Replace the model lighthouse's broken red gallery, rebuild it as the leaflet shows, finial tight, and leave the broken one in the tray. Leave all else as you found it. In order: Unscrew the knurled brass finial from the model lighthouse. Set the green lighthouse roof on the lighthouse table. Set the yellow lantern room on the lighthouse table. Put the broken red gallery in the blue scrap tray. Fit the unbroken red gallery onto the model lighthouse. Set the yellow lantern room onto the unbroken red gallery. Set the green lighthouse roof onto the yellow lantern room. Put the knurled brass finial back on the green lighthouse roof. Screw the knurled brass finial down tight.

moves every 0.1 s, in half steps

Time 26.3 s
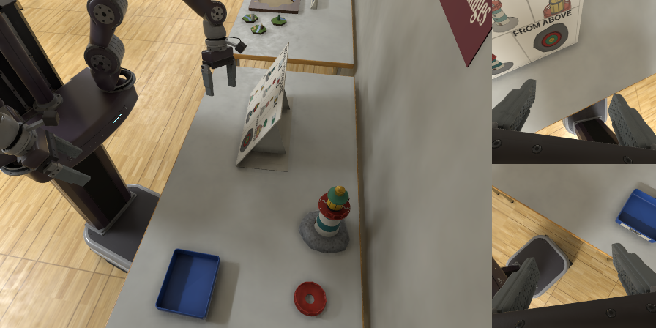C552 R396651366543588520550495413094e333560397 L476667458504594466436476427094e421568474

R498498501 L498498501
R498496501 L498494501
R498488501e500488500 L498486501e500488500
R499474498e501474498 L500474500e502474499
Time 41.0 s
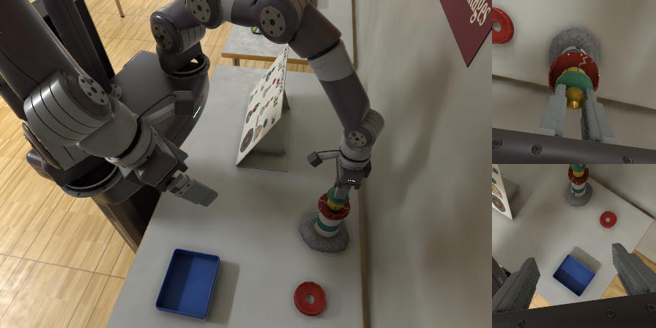C552 R477609326541588523556495418094e412518352 L558675362500600500513500599023e516570390

L500498500500396500500
L500498500500396500500
L500498500500396498500
L500498500500396498500
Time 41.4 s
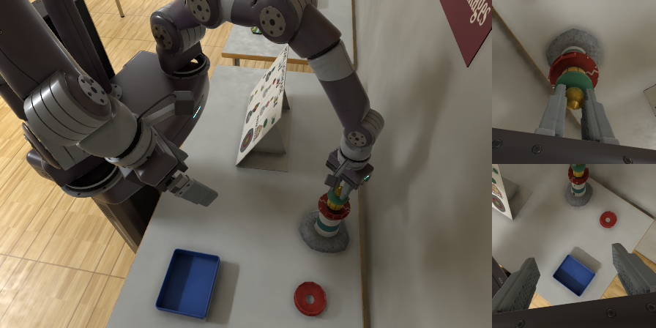C552 R477609326541588523556495418094e412518352 L558675362500600500438500578023e516570390

L498498500500396500500
L498498500500396500500
L498498500500394500500
L498498500500396500500
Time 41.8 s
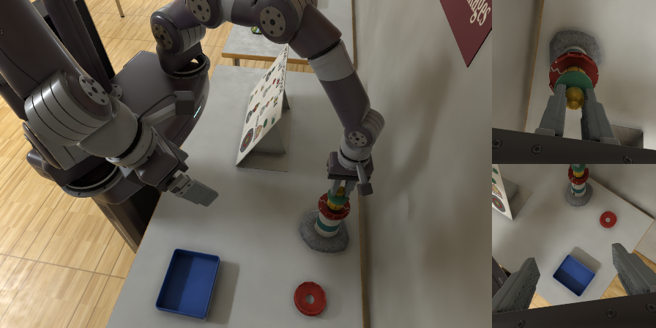C552 R477609326541588523556495418094e412518352 L558675362500600499400500500023e516569390

L498498500500396500500
L498498500500396500500
L498498500500402500500
L498498500500440500500
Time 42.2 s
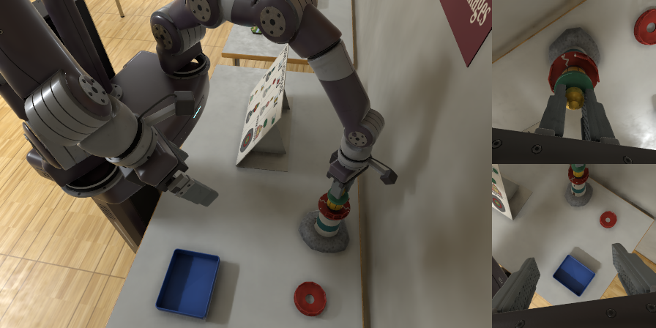C552 R477609326541588523556495418094e412518352 L558675362500600499425500433023e516569390

L498498500500480500500
hold
hold
L498498500500500500511
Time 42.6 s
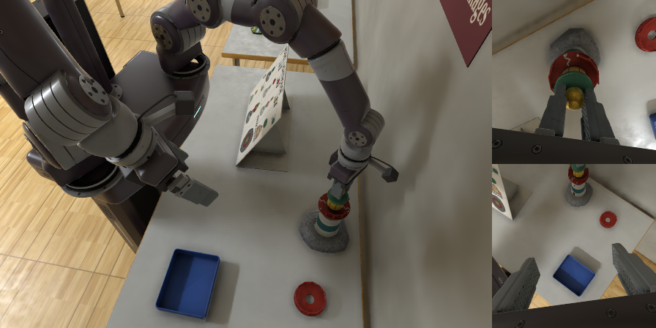C552 R477609326541588523556495418094e412518352 L558675362500600500428500431023e516570390

hold
hold
hold
L498498502500508500500
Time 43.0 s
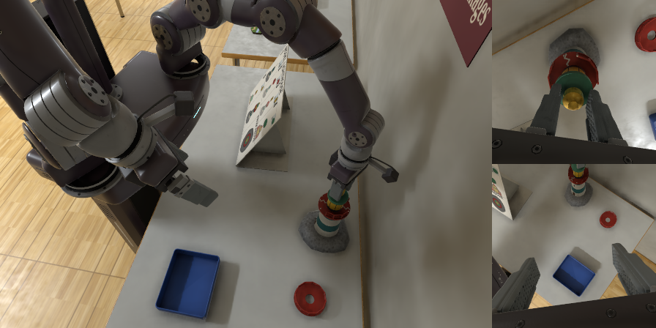C552 R477609326541588523556495418094e412518353 L558675362500600500427500431034e516569390

L498498502500546500500
L498498502500584500500
L498500502500602500500
L498500502500604500500
